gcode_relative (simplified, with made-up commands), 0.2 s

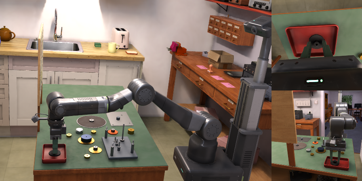R 801 113 29, 0 0 -100, 9 -100 0, 32. Base. Camera 733 1509 798, -18 -93 -32, -98 15 10

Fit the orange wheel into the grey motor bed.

G91 G1 X-7.0 Y-6.2 Z21.5
